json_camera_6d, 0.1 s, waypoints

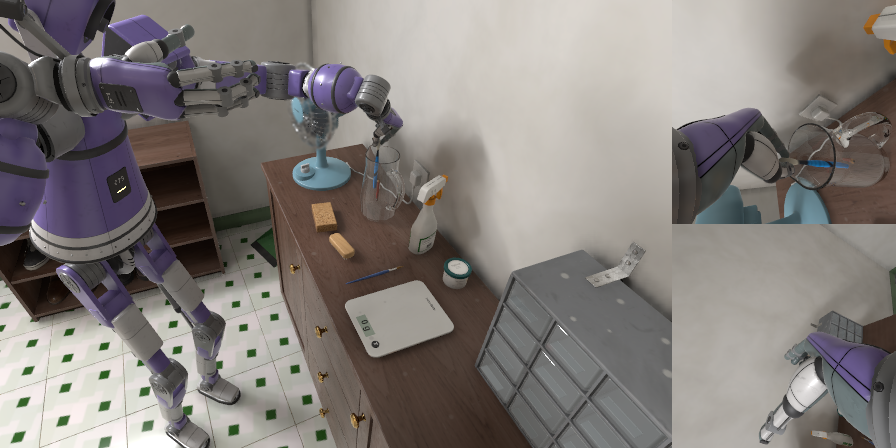R -145 -207 497, 66 -57 49, 74 56 -36, 96, tips 15 -12 123, 21 106 124, 4 106 125, -13 107 122. L 124 -235 1179, -29 47 83, -82 33 -47, 1, tips 15 -35 125, 16 -58 125, 6 -44 71, -10 -40 62. Camera 820, 0 -77 -64
{"right": {"position": [-0.145, -0.207, 0.497], "rotation": [0.070, -0.600, -0.797, 0.745, 0.563, -0.358], "gripper": 0.096, "thumb": [0.015, -0.012, 0.123], "index": [0.021, 0.106, 0.124], "middle": [0.004, 0.106, 0.125], "ring": [-0.013, 0.107, 0.122]}, "left": {"position": [0.124, -0.235, 1.179], "rotation": [0.494, 0.818, -0.293, -0.821, 0.327, -0.469], "gripper": 0.001, "thumb": [0.015, -0.035, 0.125], "index": [0.016, -0.058, 0.125], "middle": [0.006, -0.044, 0.071], "ring": [-0.010, -0.040, 0.062]}}

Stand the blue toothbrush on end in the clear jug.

{"right": {"position": [-0.146, -0.207, 0.497], "rotation": [0.070, -0.600, -0.797, 0.747, 0.561, -0.357], "gripper": 0.096, "thumb": [0.015, -0.012, 0.123], "index": [0.021, 0.106, 0.124], "middle": [0.004, 0.106, 0.125], "ring": [-0.013, 0.107, 0.122]}, "left": {"position": [0.123, -0.196, 1.211], "rotation": [0.485, 0.822, -0.299, -0.828, 0.321, -0.459], "gripper": 0.000, "thumb": [0.015, -0.038, 0.124], "index": [0.017, -0.055, 0.124], "middle": [0.006, -0.044, 0.071], "ring": [-0.010, -0.040, 0.062]}}
